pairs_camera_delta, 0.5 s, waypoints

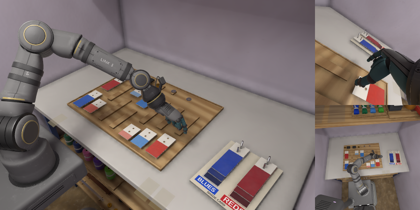R 69 76 825, 23 65 73, 70 41 -58, 43, tips 13 1 105, 13 77 106, 5 36 62. Base. Camera 651, -4 -79 -62

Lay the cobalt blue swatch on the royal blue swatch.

position x=-191 y=-69 z=+101 rotation rx=-0.8 ry=-2.1 rz=-0.8 grip=+1 thumb thumb_x=+0 thumb_y=+0 thumb_z=+0 index index_x=+0 index_y=+0 index_z=+0 middle middle_x=+0 middle_y=+0 middle_z=-1 | base forward=+0 left=+0 turn_left=+0.0
